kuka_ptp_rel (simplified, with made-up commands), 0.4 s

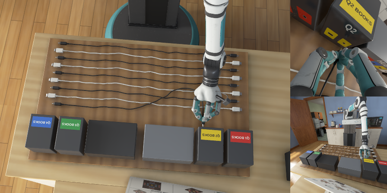R joints -28 70 90 47 -31 86, 704 240 66, 73 -3 -69, -24 -95 -21, 6, tips 0 -9 143, 9 -3 143, 5 7 142, -4 14 145, -11 -8 145. Torso joints 852. Base. Camera 1075 31 1412, -31 -2 -95, -7 100 0

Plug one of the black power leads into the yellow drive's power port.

PTP_REL {A1 0.25, A2 0.47, A3 -0.93, A4 0.13, A5 -0.14, A6 0.53}
GRIP(0.0)
